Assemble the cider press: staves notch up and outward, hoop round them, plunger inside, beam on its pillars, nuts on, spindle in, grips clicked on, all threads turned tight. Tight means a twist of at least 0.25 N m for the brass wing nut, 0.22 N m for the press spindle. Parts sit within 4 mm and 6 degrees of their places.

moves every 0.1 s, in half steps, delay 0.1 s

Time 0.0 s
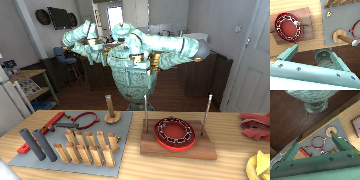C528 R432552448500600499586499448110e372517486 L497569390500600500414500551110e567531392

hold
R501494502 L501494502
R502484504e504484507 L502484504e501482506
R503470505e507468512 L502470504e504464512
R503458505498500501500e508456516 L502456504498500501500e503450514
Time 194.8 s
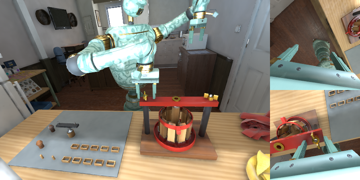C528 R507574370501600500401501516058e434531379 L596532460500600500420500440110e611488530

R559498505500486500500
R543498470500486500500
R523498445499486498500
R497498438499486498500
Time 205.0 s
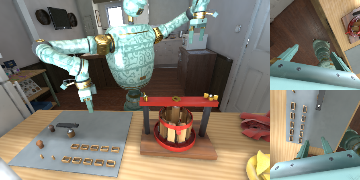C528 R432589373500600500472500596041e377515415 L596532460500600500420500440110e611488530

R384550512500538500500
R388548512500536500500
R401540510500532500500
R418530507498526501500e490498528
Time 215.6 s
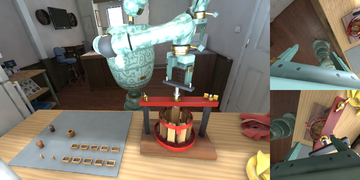C528 R539561370499600499543500410099e468516382 L596532460500600500420500440110e611488530

R402500511500480500500e401508480
R422500557498480501500
R470500584499480503500
R517500584501480502500
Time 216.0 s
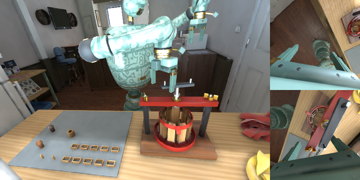C528 R520561372500600498558498418100e448518378 L596532460500600500420500440110e611488530

R560502554503478501500
R582502509501478502500
R573502459500478500500
R546502421502480499500
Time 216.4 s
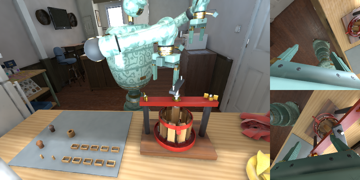C528 R532562379499600499570500428099e462516380 L596532460500600500420500440110e611488530

R495500405502480499500
R449500412499480498500e463496490
R411498448497480499500e416504483
R400500494497480499500
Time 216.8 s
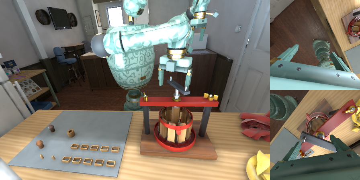C528 R531562363499600500579501438099e461515380 L596532460500600500420500440110e611488530

R421500544500480500500
R457500577500480500500
R509500581501478502500
R553502562501478502500
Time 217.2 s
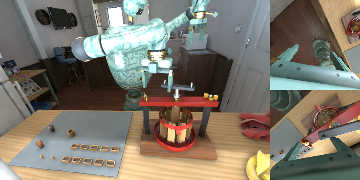C528 R516562369500600498587499451100e444516378 L596532460500600500420500440110e611488530

R582502518501478502500
R586502470500480500500
R557502424502480499500
R514502402502480499500
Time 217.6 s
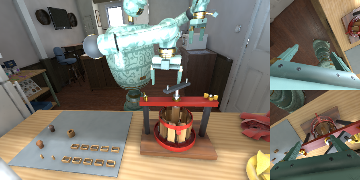C528 R532563372499600499595501468099e461514380 L596532460500600500420500440110e611488530

R462502407499480498500
R425500436499480498500
R407500484497480499500e408506485
R415500532497480499500
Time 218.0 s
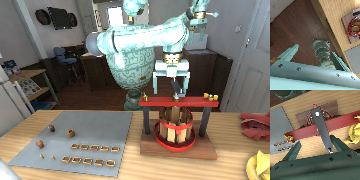C528 R523563355499600500598501483100e451513378 L596532460500600500420500440110e611488530

R452500568500480500500
R498500582501480502500
R551502566501478502500
R584502530500478500500
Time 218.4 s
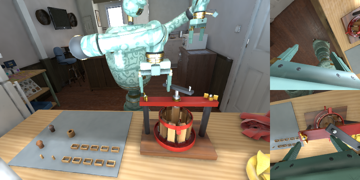C528 R515563366500600499600500495099e444514378 L595532460500600500420500440110e611488530

R588502478502480499500
R572502435502480499500
R528502408500478500500
R491500407499480498500
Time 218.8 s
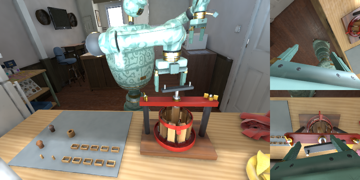C528 R532564362499600500599501513099e463512381 L596532460500600500420500440110e611488530

R497500456499488498500
R522500516497496499460
R533500550498500501500
R528498553498502501460
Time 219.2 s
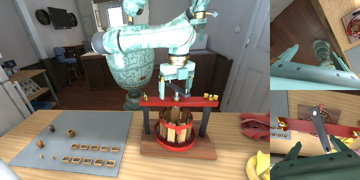C528 R533564355500600499598501521082e465512381 L595532460500600500420500440110e611488530

R512498532500502500460
R503498510500500500460
R501498502502500499490
R501498502500506500490
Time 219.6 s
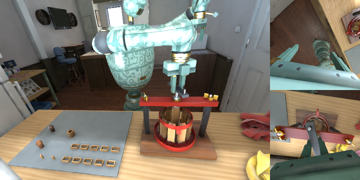C528 R537564362499600499598501521024e467512382 L596532460500600500420500440110e611488530

R501498502500540500490e497514499
R501498502497578499500
R501498502497596499500
R501498502497594499500
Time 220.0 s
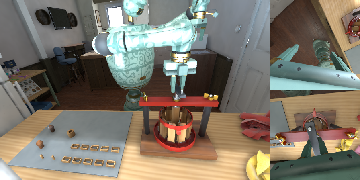C528 R537564362499600499600501492023e467514382 L596532460500600500420500440110e611488530

R501498502498558501500
R501498502498522501500
hold
hold
